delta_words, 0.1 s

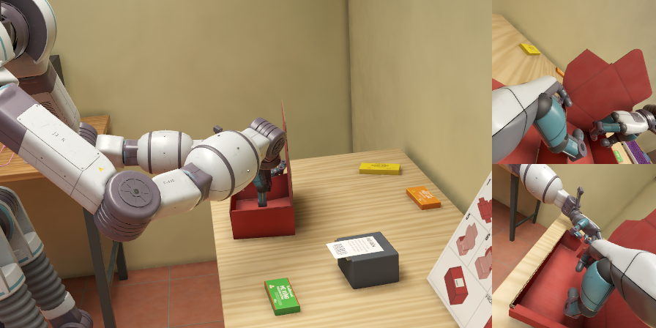R -17 754 1731, -1 100 1, 3 -1 100, 25, tips 24 27 133, 25 90 135, 8 54 93. L -10 735 1874, 12 11 -99, -99 -4 -13, 38, tips 25 -16 136, 24 -95 137, 9 -54 93. Base. Camera 823, -3 35 94, 100 8 0

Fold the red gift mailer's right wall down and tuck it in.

R right 2 down 43 away 3 tipright 1 close 1t499501500m500500500 L left 3 up 29 away 9 tipaway 2 cw 3 tipright 3 close 18t499485498i501510498m500501496 B500500500
